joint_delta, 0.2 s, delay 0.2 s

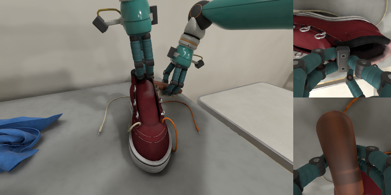R joints 71 42 -55 59 92 -77 -154, 587 -172 858, 0 37 -93, -100 1 0, 27, tips 0 -22 145, 12 21 145, -12 24 146. L joints 101 24 -81 74 92 -73 -113, 512 -77 954, 12 -14 -98, 99 -6 13, 12, tips 0 16 145, 12 -14 146, -12 -12 145. Torso joints 481. Base. Head -12 30. Camera 198 -18 1061, 85 -18 -50, -21 -98 0

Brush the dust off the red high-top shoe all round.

R454563507652481524606485t500532483i500476490m500474491 L498500500505500503498488t500468481i500522491m500523487 B500500500
